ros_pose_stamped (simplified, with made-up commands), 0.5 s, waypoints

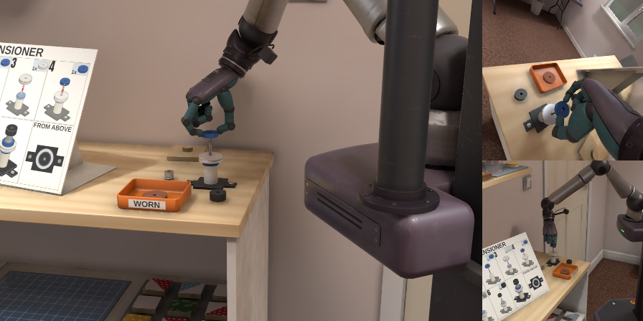R 570 153 902, 0 0 -100, -3 100 0, 17, tips 17 24 107, 18 68 108, 6 45 64, -10 42 58, -22 42 53. Base. Camera -649 593 1266, 88 -37 -30, -39 -92 0
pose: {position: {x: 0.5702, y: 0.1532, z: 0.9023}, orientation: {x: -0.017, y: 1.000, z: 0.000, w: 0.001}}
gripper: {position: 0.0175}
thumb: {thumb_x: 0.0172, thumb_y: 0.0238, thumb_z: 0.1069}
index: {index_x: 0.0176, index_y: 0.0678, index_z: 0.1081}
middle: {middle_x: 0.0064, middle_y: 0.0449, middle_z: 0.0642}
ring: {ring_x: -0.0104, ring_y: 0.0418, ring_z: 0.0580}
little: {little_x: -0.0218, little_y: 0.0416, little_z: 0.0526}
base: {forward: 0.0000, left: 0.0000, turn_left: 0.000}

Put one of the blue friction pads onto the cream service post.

pose: {position: {x: 0.5703, y: 0.1531, z: 0.8938}, orientation: {x: -0.016, y: 1.000, z: 0.009, w: 0.022}}
gripper: {position: 0.0025}
thumb: {thumb_x: 0.0169, thumb_y: 0.0257, thumb_z: 0.1056}
index: {index_x: 0.0182, index_y: 0.0627, index_z: 0.1064}
middle: {middle_x: 0.0064, middle_y: 0.0449, middle_z: 0.0641}
ring: {ring_x: -0.0106, ring_y: 0.0420, ring_z: 0.0579}
little: {little_x: -0.0214, little_y: 0.0411, little_z: 0.0528}
base: {forward: -0.0001, left: 0.0001, turn_left: 0.000}
